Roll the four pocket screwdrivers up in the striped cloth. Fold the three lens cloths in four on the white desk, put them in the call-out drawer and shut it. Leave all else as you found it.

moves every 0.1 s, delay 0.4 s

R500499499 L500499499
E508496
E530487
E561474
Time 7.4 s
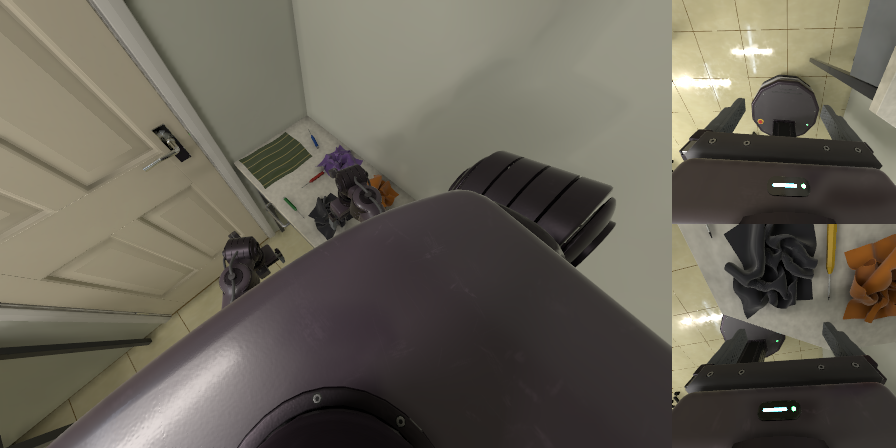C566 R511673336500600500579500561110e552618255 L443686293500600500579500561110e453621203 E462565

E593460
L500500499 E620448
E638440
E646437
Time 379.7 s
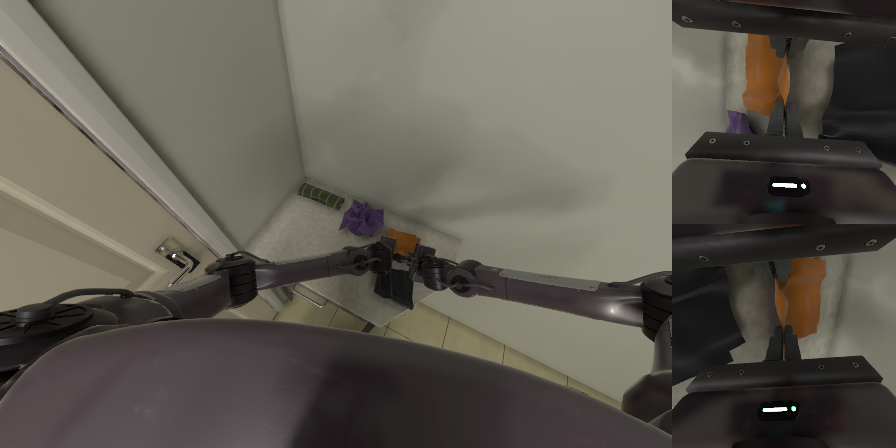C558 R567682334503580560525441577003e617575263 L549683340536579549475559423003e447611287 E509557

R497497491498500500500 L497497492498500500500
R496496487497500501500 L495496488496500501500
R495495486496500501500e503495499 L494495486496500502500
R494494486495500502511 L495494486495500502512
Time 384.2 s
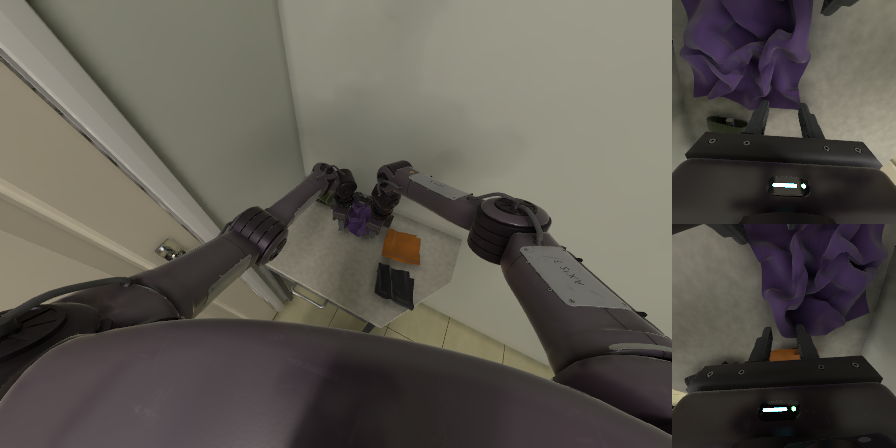C558 R536680356498600502547500588034e568577295 L508682368503600498467499406042e463593302 E509557

R500501497 L499500497
R500502497 L498501497
R500502498 L499500497
L499500497
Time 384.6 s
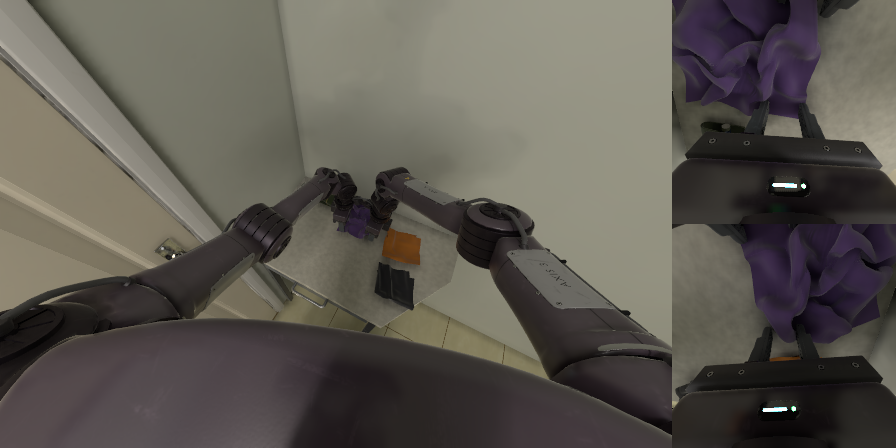C558 R536685356498600502547499588034e565580295 L509685368503600498467499406042e465591303 E509557

hold
hold
hold
hold
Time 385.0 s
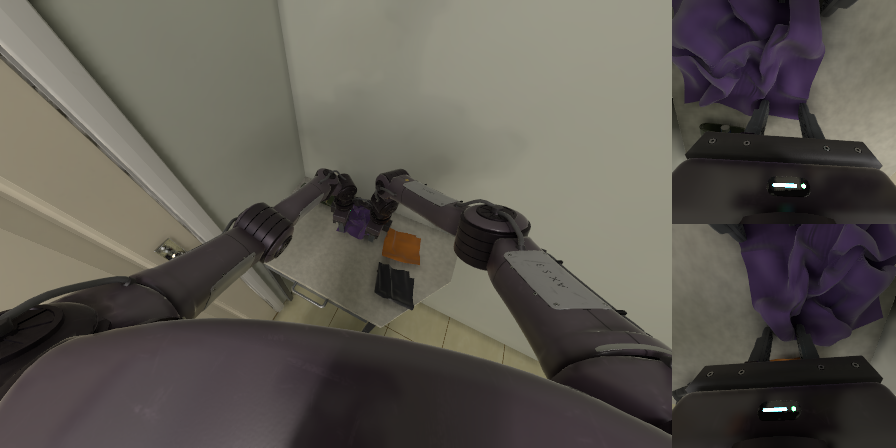C558 R536686357498600502547499588034e564580295 L509686369503600499467500406042e466591304 E509557

R501499497
R501499496
hold
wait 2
R500499498500500500495 L498500496500500500494
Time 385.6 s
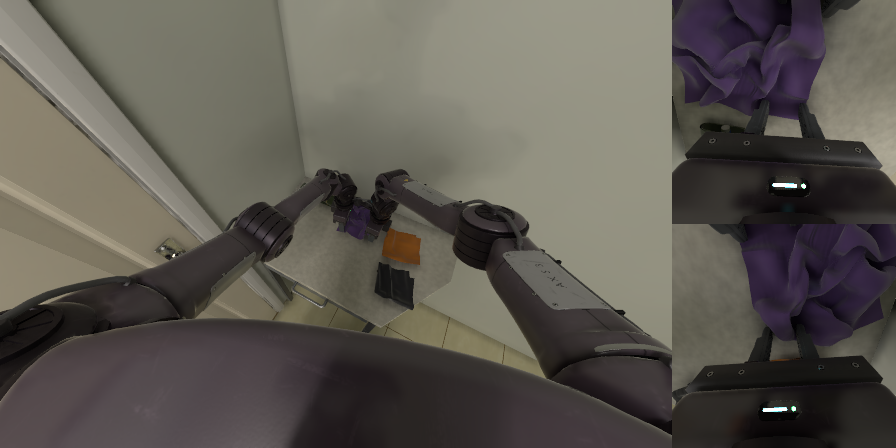C558 R536686356498600502547499588034e564580295 L509686369503600499467500406042e466590304 E509557

hold
hold
hold
hold
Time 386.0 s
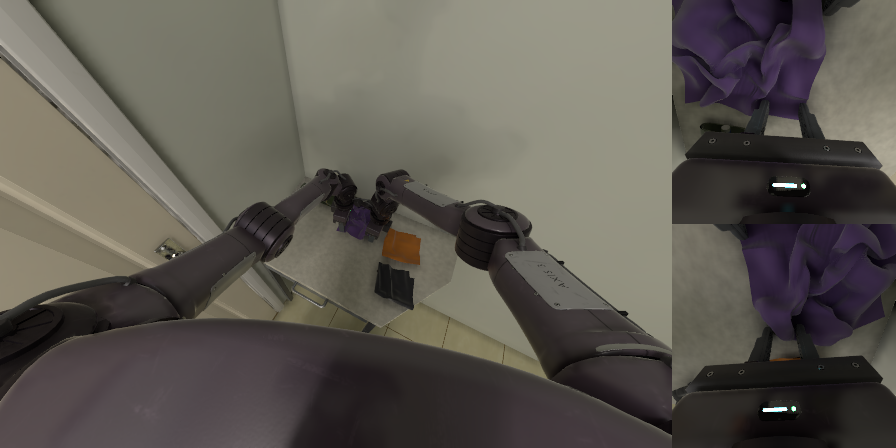C558 R536686356498600502547499588034e565580295 L509686369503600499467500406042e466590304 E509557

hold
R500499498500500500496 L499500496500500500495
hold
hold
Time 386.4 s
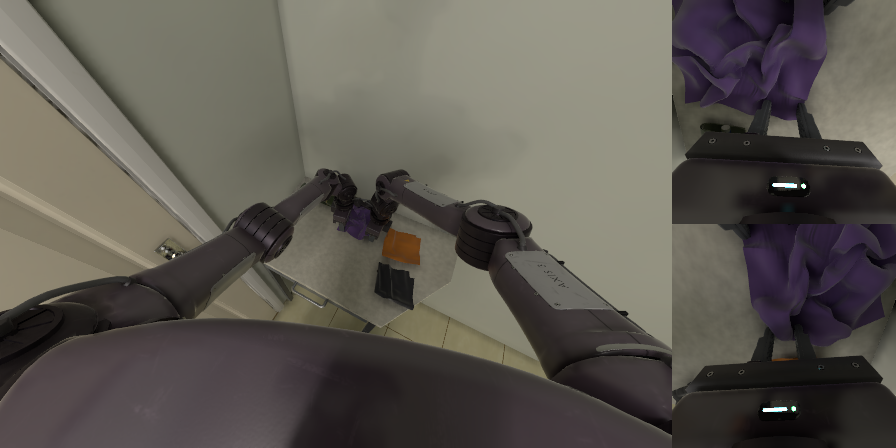C558 R536686356498600502547499588029e565580295 L509686369503600499467500406036e466591304 E509557

hold
R500499498500500500496 L498500496500500499495
hold
hold
hold
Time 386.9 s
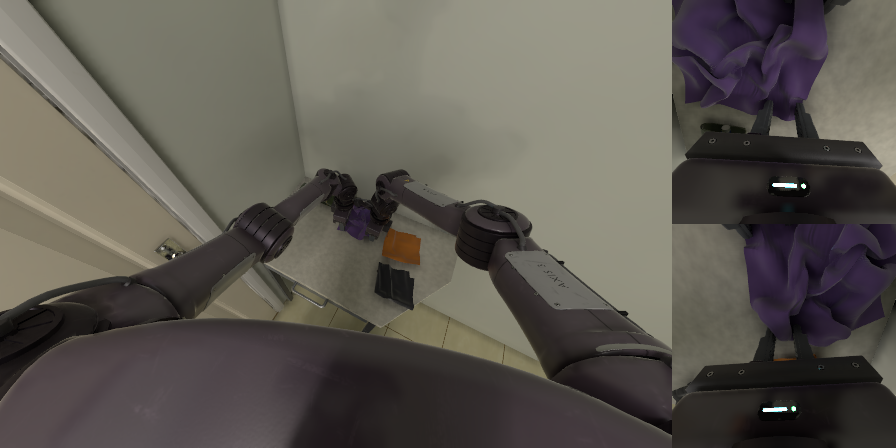C558 R536686356498600502547499588025e565580295 L509686369502600499467500406031e466591303 E509557

R500499497500500500496 L498500497500499500494
hold
L499500496500500500500
hold
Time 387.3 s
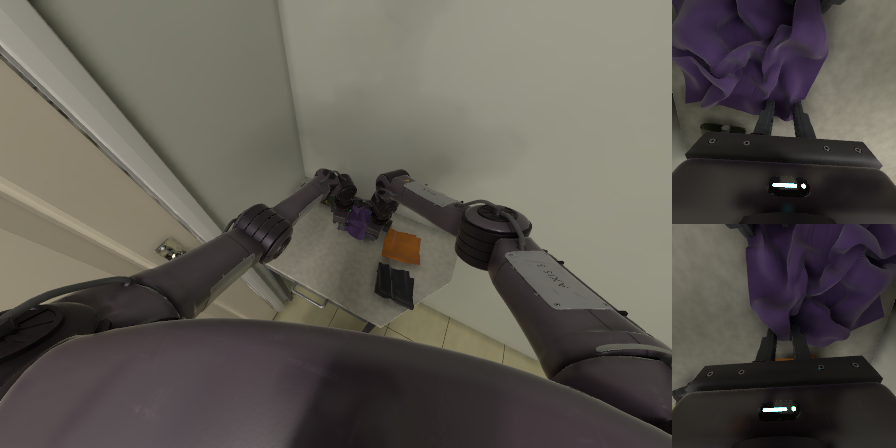C558 R536686356498600502547499588021e564580295 L509686369503600499467500406026e465591303 E509557

R500499498500500500495 L499500496500500500495
hold
hold
hold
R500499498500500500497 L498500497500500500494
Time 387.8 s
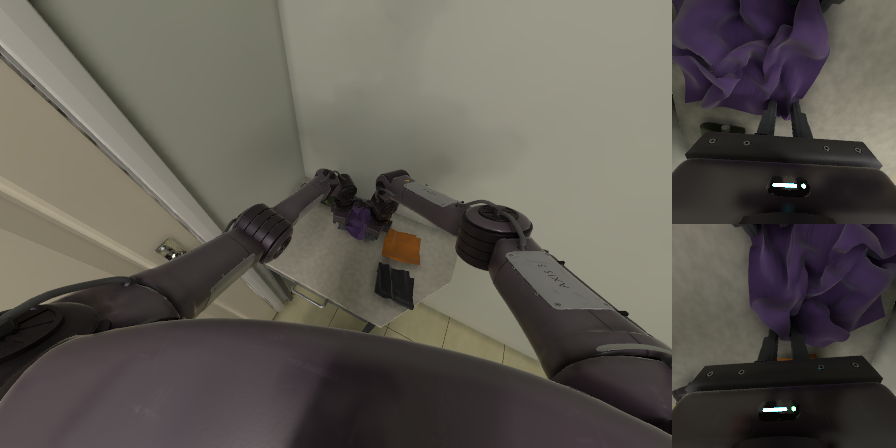C558 R536686356498600502547499588017e565580295 L509686369503600499467500406020e465591303 E509557

hold
hold
hold
R500499498500500500497 L499500496500500500497
hold
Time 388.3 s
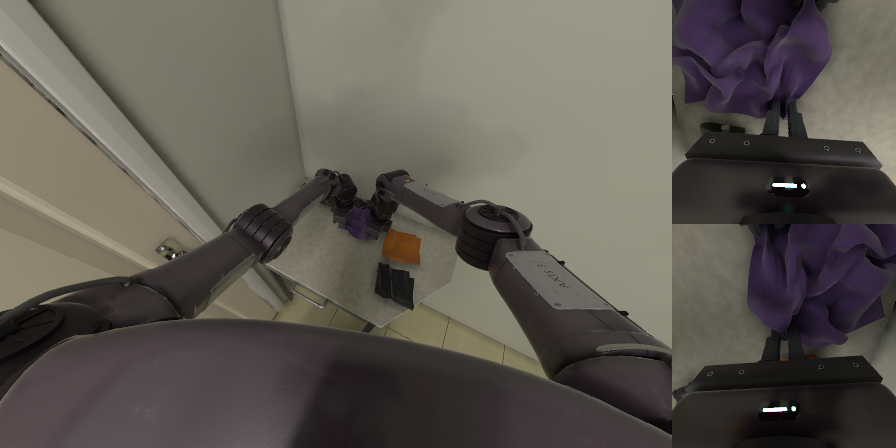C558 R536686356498600502547499588010e565580295 L509686369503600499467500406011e465591303 E509557

R500499498500500500497 L498500496500500500497
hold
L498500497500500500506
L498500497499500500495
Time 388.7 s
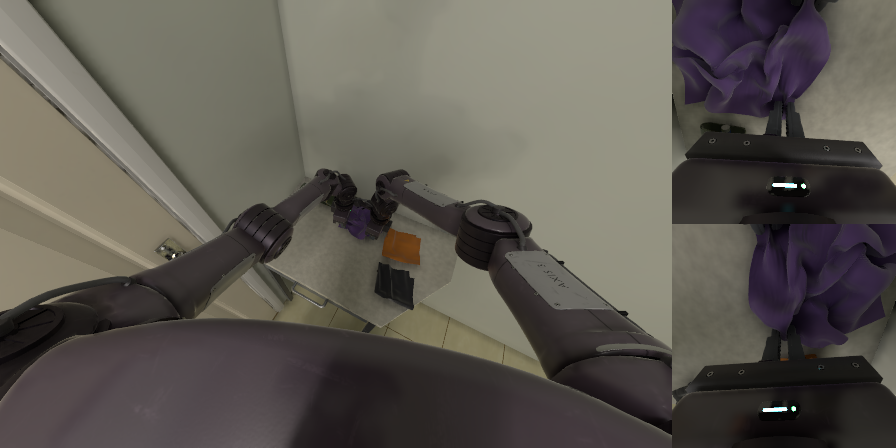C558 R536686356498600502547499588009e565580295 L509686369503600499467500406006e466591303 E509557

hold
L499500496
hold
hold
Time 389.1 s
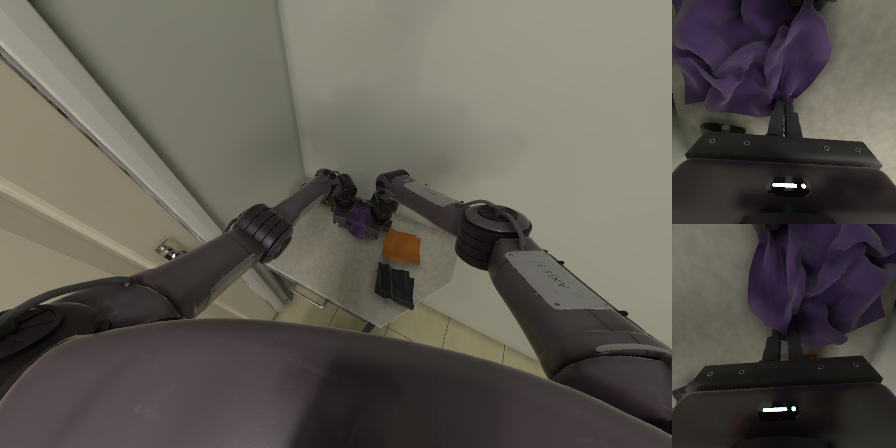C558 R536686356498600502547499588009e564580295 L509686369503600499467500406003e465591303 E509557

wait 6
R500493497 L497495495
R500487496 L495488494
R500483495 L494482495
R499481494 L494481495501500499500
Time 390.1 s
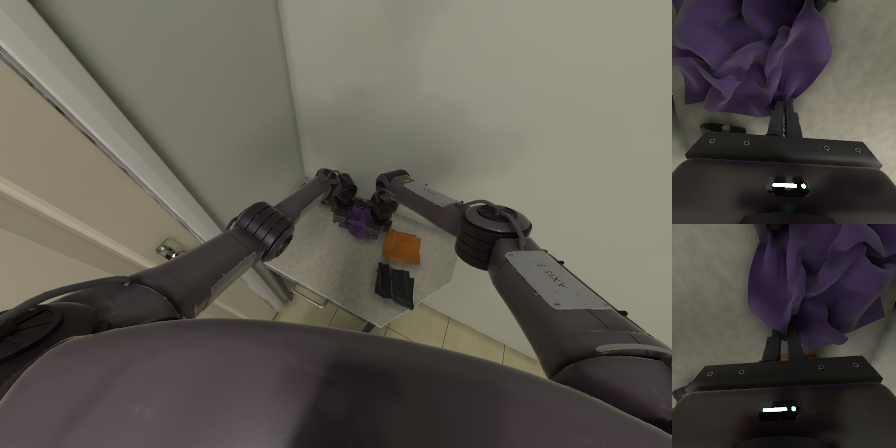C558 R536686356498600502547499588009e564580295 L509686369503600499467500406002e466590304 E509557

R500477493504499498500 L492477497505502498500
R500473492510498495500 L488473497510504497500e469517490
R500468490513498493500 L486471496513506497500e464520485
R499466488514498493500 L485470495515507497500e464520481
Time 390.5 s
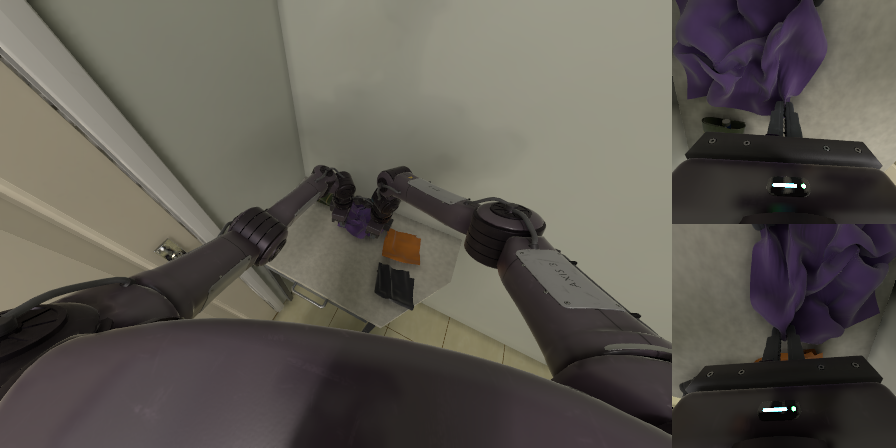C558 R536682355497600502547499588009e569578295 L507682368503600499467500406002e462593302 E509557

R499474491510498495500 L489477496511505497500
R500489496504499498500 L495489498
L498498501501500500500
hold
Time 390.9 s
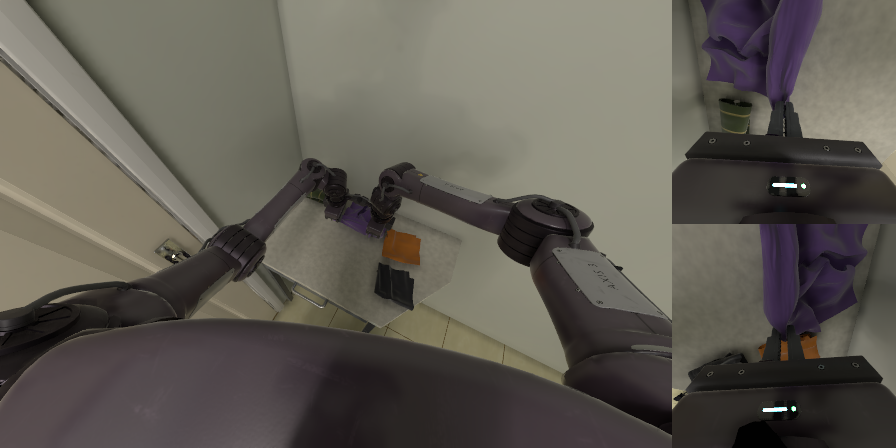C558 R536671352504599515545485588008e582574293 L503671367507599512462514409002e448602296 E509557

hold
hold
hold
hold
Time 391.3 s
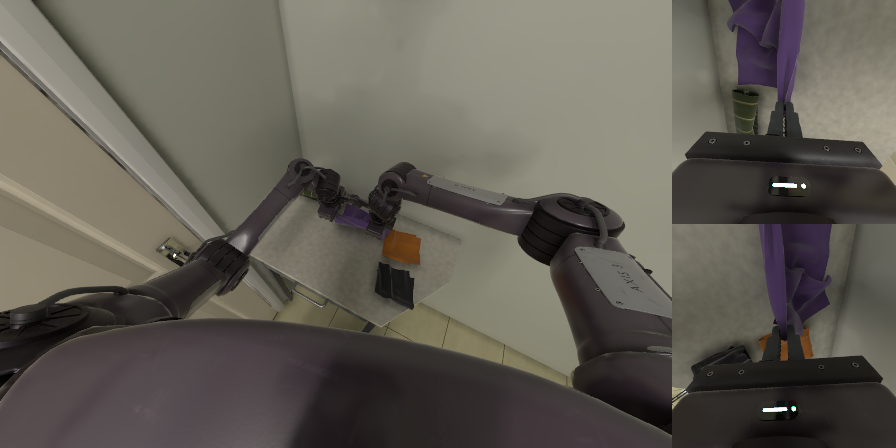C558 R536664351508597524542475587009e587572293 L500665367511597522458524412002e442606293 E509557

hold
hold
L499500501
hold
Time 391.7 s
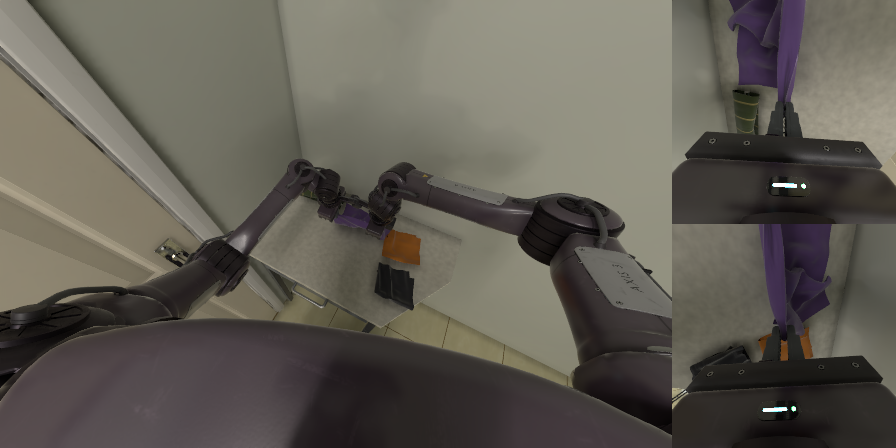C558 R535664350508597524542475587009e587572292 L500665366511597522458524412002e441606292 E509557

hold
Le506503497
Le512509489
Le514511485
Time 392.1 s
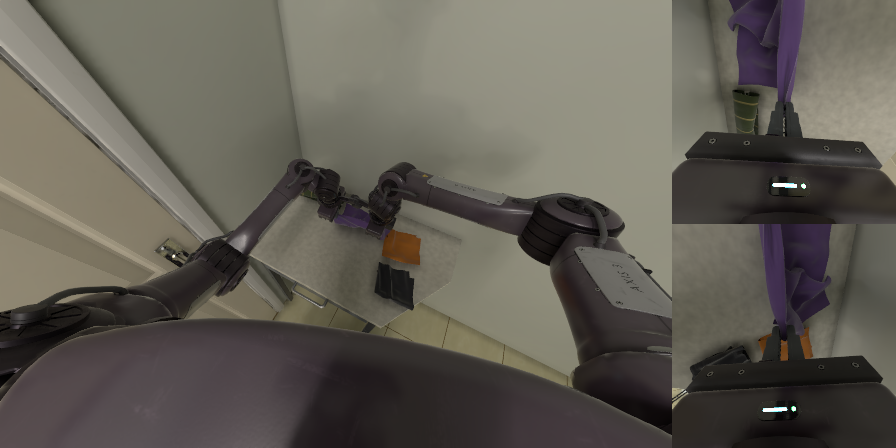C558 R535664350508597524542475587009e587572292 L500665366511597522458524412002e441606292 E509557

Le513510485
Le512509486
Le510507487
Le508505490
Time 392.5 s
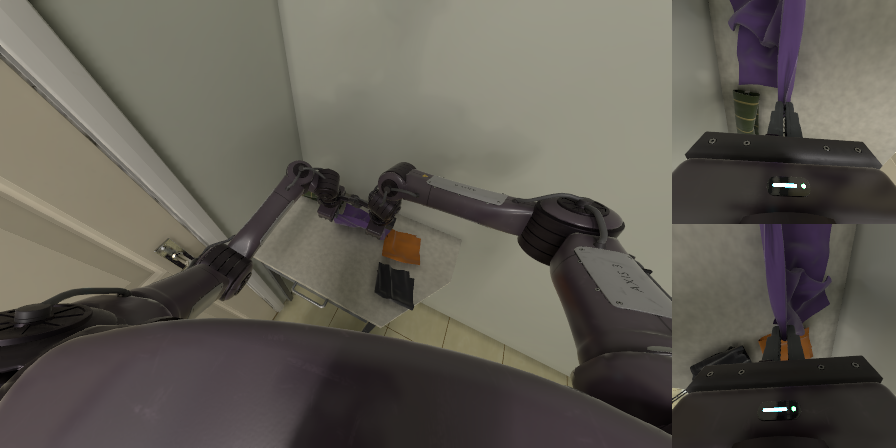C558 R535664350508597524542475587009e587572292 L500665367511597522458524412002e444608289 E509557

hold
hold
hold
hold
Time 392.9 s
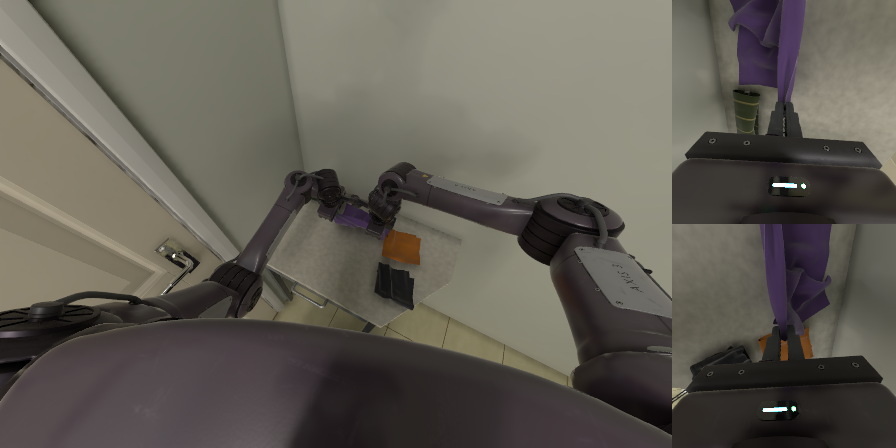C558 R535664350508597524542475587009e587572292 L500665367511597522458524412002e449613282 E509557

R499487504506501497500 L496486507507500499500
R496474510512502494500 L493472513514501498500
R494469511514502492500 L490467515516502497500
R494471510513502492500 L491469514515502497500
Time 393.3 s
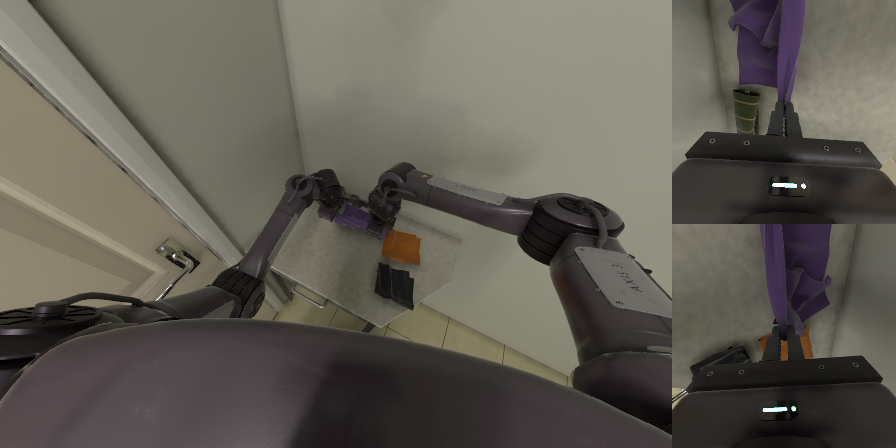C558 R535664350508597524542475587009e587572292 L500665367511597522458524412002e450614280 E509557

R497482507508502495500 L494480509509501498500
L497494504
L500500502501499501500
L500500501501499501500
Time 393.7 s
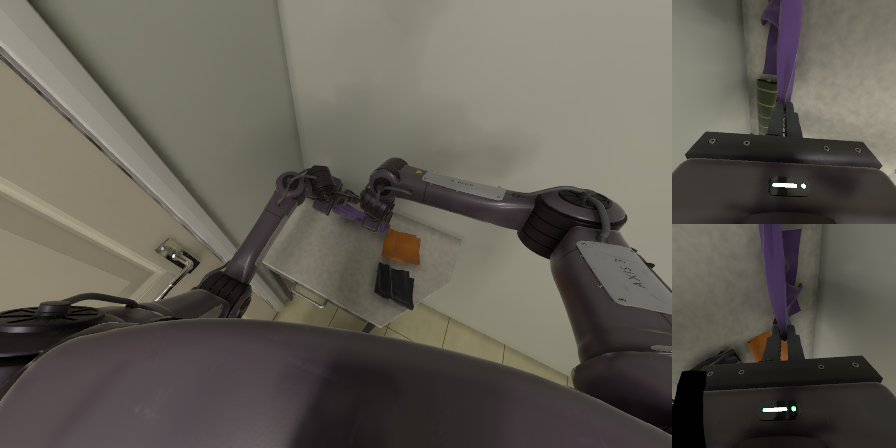C558 R533653355516590540541457580009e585569294 L498654372515591540458542420002e443615279 E509557

hold
hold
hold
hold
